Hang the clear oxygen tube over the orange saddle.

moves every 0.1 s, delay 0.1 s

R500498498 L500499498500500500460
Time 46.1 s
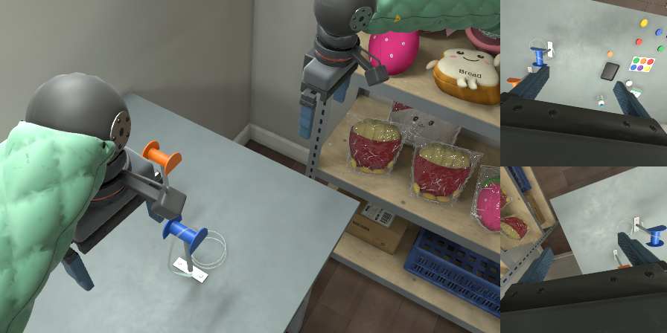C550 R540641402500600500440500420110e653617448 L466629326500600500440500420110e442591203

L501501501500505500460
L502505506500512500460
R501499499 L504510512500517500460
L505515517500519500460
L506518521500518500467
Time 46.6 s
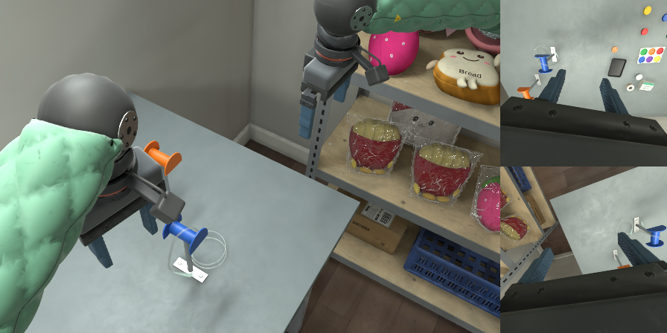C550 R540641402500600500440500420110e653617448 L467632330500600500427500432050e440593207

L507520525501518500500e493510530
L507521526501518500500e494510531
L507521526501519500500e494512533
L507521526500519500500
L508522527500519500500
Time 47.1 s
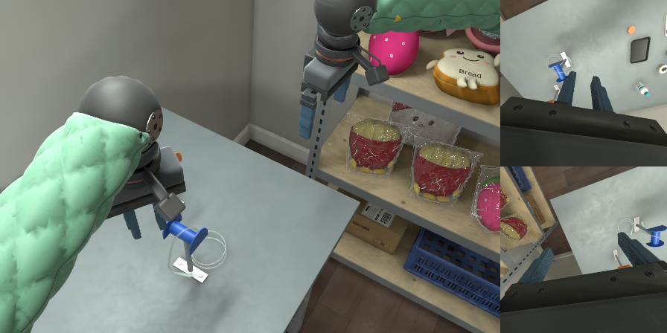C550 R540641402500600500440500420110e653617448 L471643344500600500408500460027e437598221

L508523527501518500500
L507523526501518500500
L507523526501519500500e498516533
R500498498 L507523526500519500500
L506524524500518501500
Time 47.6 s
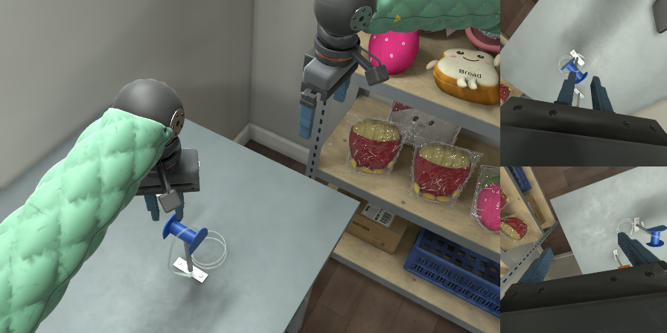C550 R540642402500600500440500420110e653617448 L475656359500600500400500494027e436605237

L506526522501518500500
L505529518501519500500
L504531513501519500500e498521521
L503532509501519500500
L502528505500518500500
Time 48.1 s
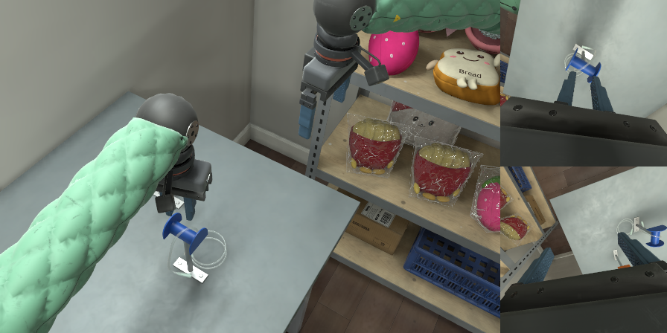C550 R540641402500600500440500420110e653617448 L477672369500600500404500528027e435614249

L501524502500518500500
L500518500501518500500
L500510498501513500500
L501504498
L501499499500502501500
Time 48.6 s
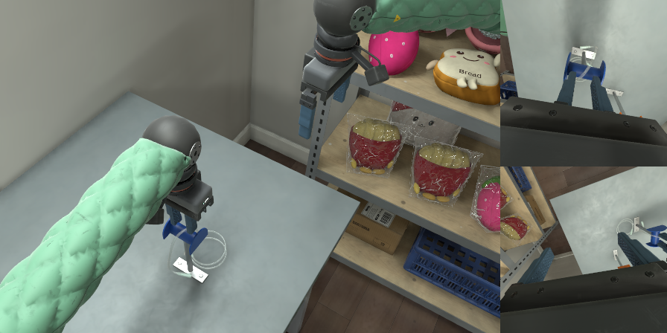C550 R540641402500600500440500420110e653617448 L477682371500600500415500553027e433623252

hold
L500498499500500500500
hold
L500500498
L500502499
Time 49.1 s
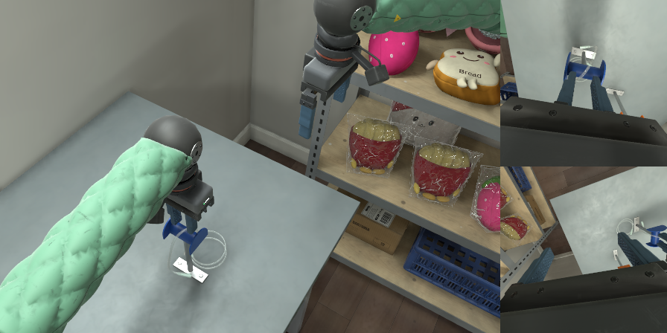C550 R540641402500600500440500420110e653617448 L478682371500600500416500554027e433623252

L501504499e500503504
L501505499
L501504499
L500504499
L500503498
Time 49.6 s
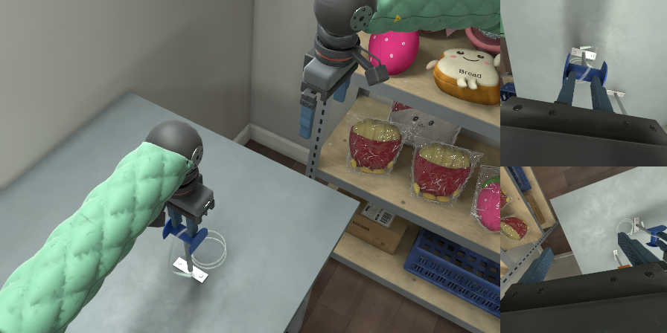C550 R540641402500600500440500420110e653617448 L478685371500600500416500554027e433623253

L500502498
L500501498
L500499498
hold
hold
L501499499
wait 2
L500498499
L500497499500500500474
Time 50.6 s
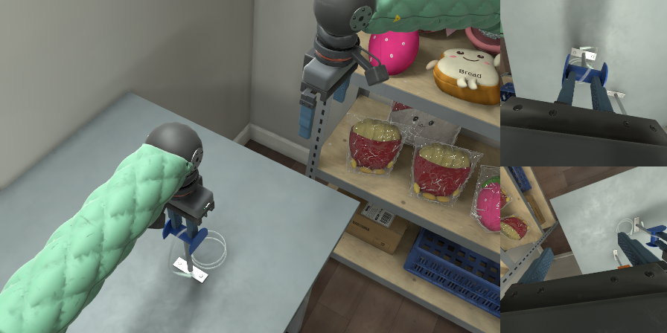C550 R540641402500600500440500420110e653617448 L478686371500600500416500554027e433624253

hold
hold
hold
hold
hold
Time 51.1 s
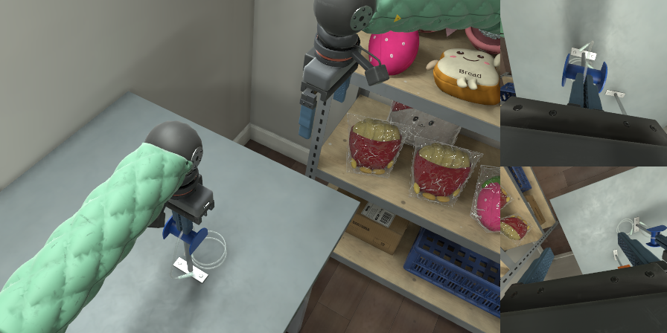C550 R540641402500600500440500420110e653617448 L478685371500600500416500554004e433624253

hold
L501498498
L501497497
hold
hold
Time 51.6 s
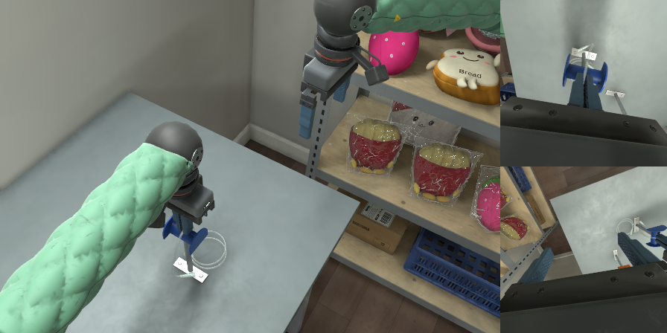C550 R540641402500600500440500420110e653617448 L478685371500600500416500554004e433623252

hold
hold
L500488498
L500475498501500500500
L500461498
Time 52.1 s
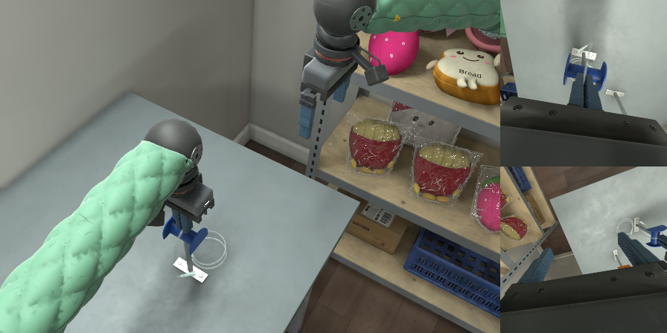C550 R540642402500600500440500420110e653617448 L478682370500600500416500554004e433623252

L501452499e506480503
L501447499e507476503
L500444499e508476504
L500445500e508479506
L501447503e509480510
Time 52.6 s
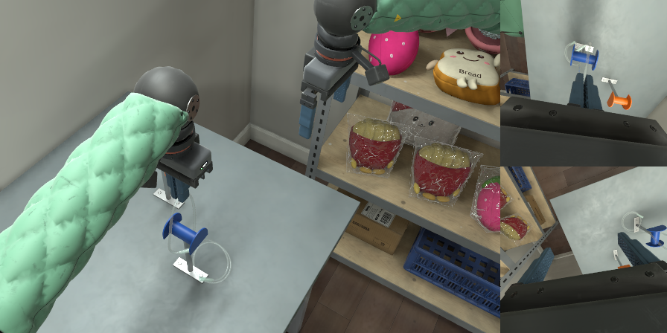C550 R540641402500600500440500420110e653617448 L478657370500600501416500554004e436611251

L505449510e512479518
L508453519e515481527
L512461531e518484538
L515472539e520489546
L518482546e523493552
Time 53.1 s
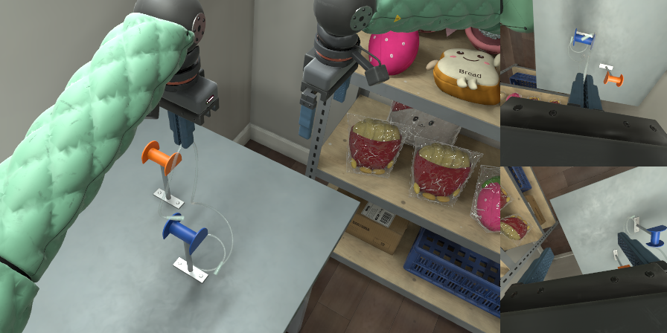C550 R540641402500600500440500420110e653617448 L482633381500600500416500554004e443599259

L518489548e524497553
L517491548e526499553
L516492548e528501553
L512494549e530504553
L505496550e531507552
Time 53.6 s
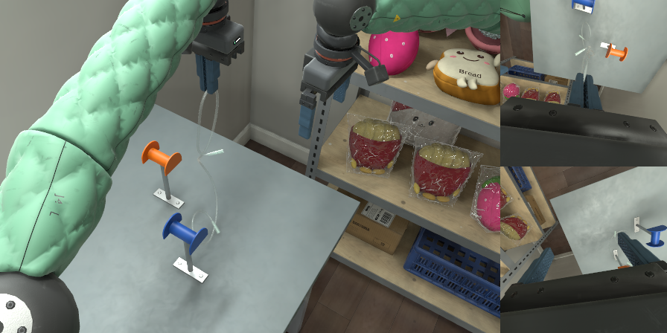C550 R540642402500600500440500420110e653617448 L490628407500600500416501554004e456595284

L494500550e532510551
L483504546e530514546
L475507537e525516539
L471508527e519518532
L470508516e513516524
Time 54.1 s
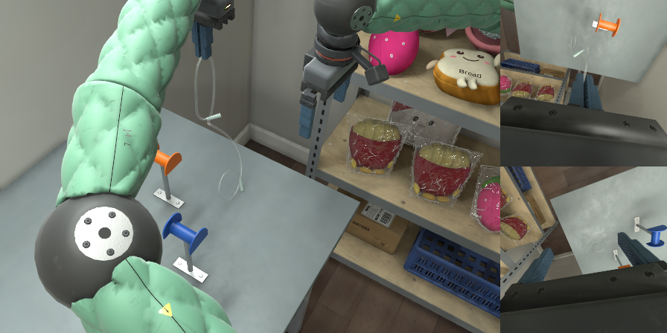C550 R540642403500600500440500420110e652616448 L484630432501600500416501554004e471598306

L471509507e508515517
L473510497e500513508
L477511489
L481509483
L485507482
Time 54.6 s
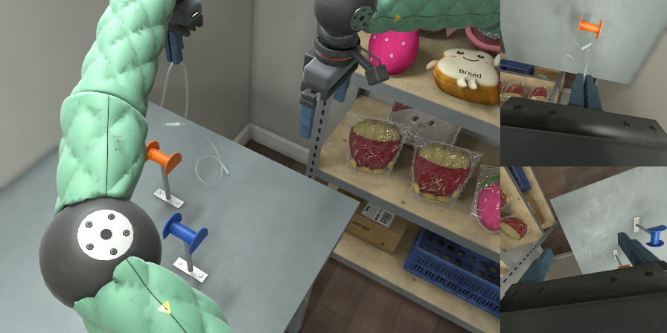C550 R540641402500600500440500420110e653616448 L470636433500600501416500554004e470603308

L493503488
hold
hold
R501499499
hold
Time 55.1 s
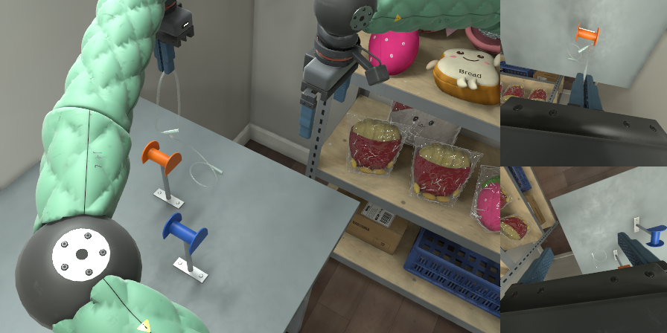C550 R540641403500600500440500420110e653616448 L468638429500600500416500554004e465604303

hold
hold
L500498498
hold
hold
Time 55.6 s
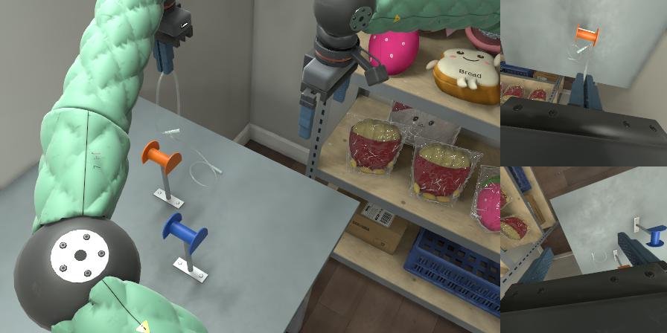C550 R540642402500600500440500420110e653616448 L467638429500600501416500554004e465604303

R500498498 L494499489
L487499479
L479498468e483503480
L477499464e482502477
L477506463e480507475
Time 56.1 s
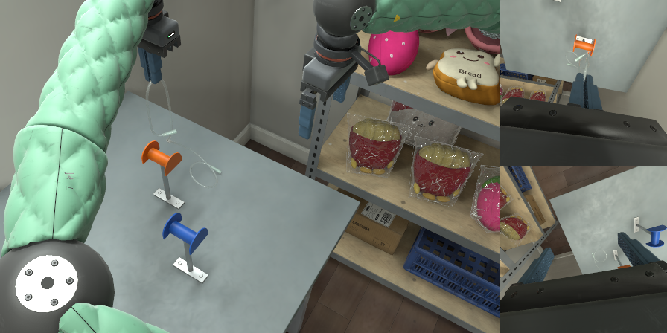C550 R540642402500600500440500420110e652616448 L461638420500600501416499554004e459604296

L481516468e481514480
L488529480e485520489
L497538493e491524501
L504543503e496526510
R501499499 L507542508e500525516
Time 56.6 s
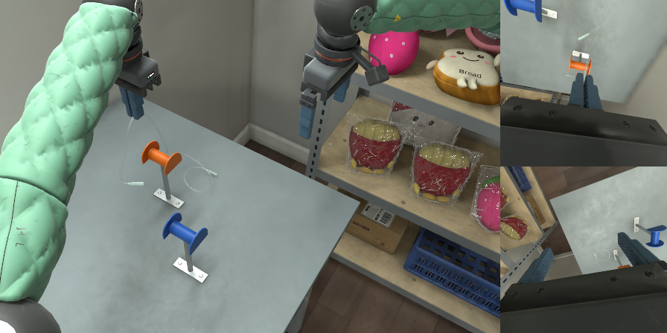C550 R540642402500600500440500420110e653616448 L455652410500600500416500554004e449609284

L510539512e503524520
L513537514e506523523
L512537513
R500498498 L508534510
L505529506
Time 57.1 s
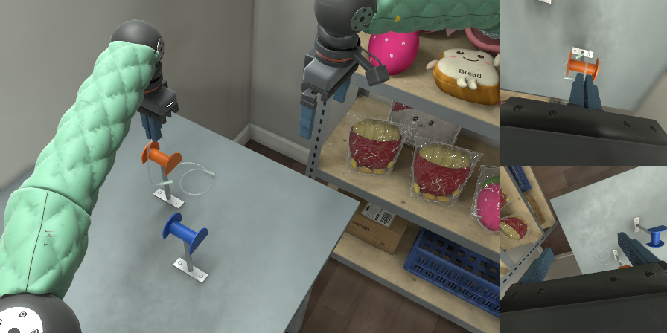C550 R540642402500600500440500420110e653617448 L460673417500600500416500554004e450619289

L503523502
L501518499
L501513498e503509509
L501507498e504505509
Le503507508
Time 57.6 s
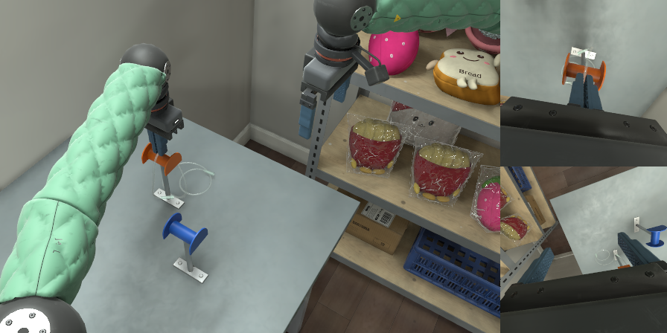C550 R540641402500600500440500420110e653617448 L461684419500600500416500554004e449626291

L500498499
hold
hold
hold
hold
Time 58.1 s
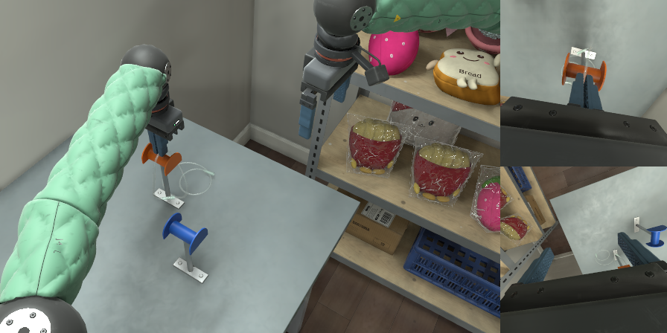C550 R540641402500600500440500420110e653616448 L461684419500600501416500554004e449626292

L500498498500500500522
hold
hold
hold
L501494499
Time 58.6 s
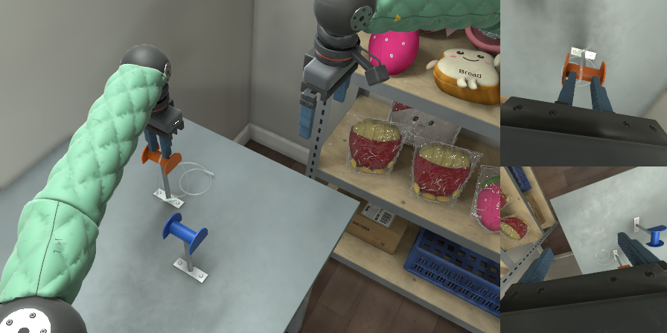C550 R540641402500600500440500420110e653616448 L461684419500600500416500554026e449626292

L501486499
L501475498
L500464498e508487507
L500457498500500500540e510482508
L501454498500500500540
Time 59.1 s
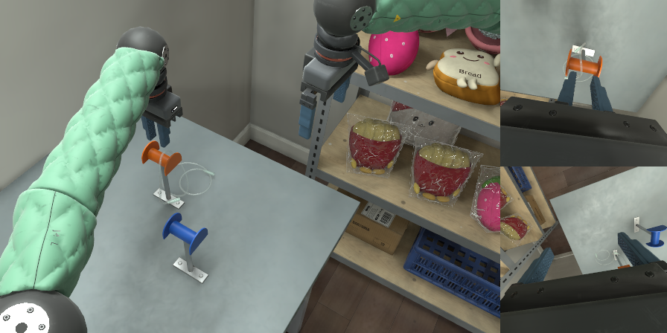C550 R540642402500600500440500420110e653616448 L461673419500600500416500554026e450622291

L500459498500500500540
L500467499500500500540
L500480498500500500540
L500490498500500500522
hold
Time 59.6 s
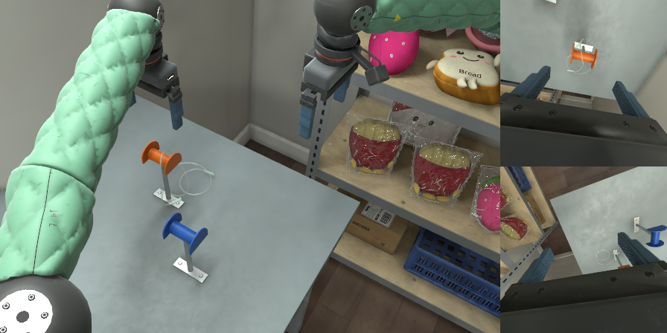C550 R540641402500600500440500420110e653616448 L461657419500600500416500554110e453613292

L501498499
hold
hold
hold
hold
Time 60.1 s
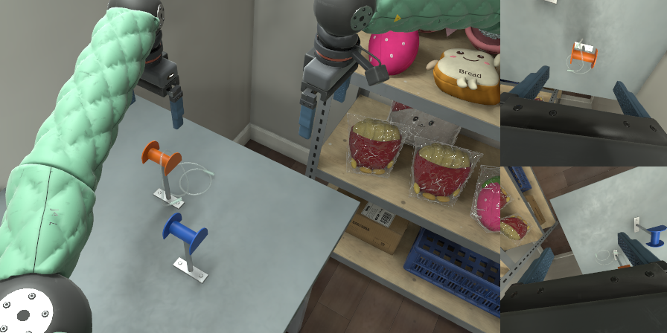C550 R540641402500600500440500420110e653616448 L461657419500600500416500554110e453613292

hold
hold
hold
hold
hold
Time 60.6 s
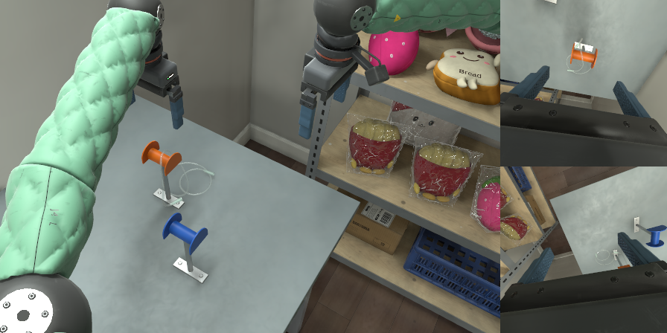C550 R540641402500600500440500420110e653616448 L461657419500600500416500554110e453613292

hold
hold
hold
hold
hold
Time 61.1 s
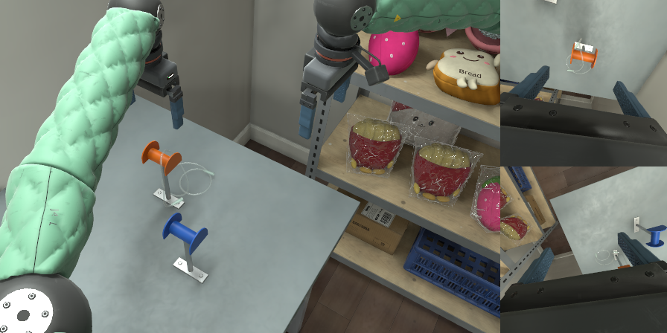C550 R540641402500600500440500420110e653616448 L461657419500600500416500554110e453613292

done
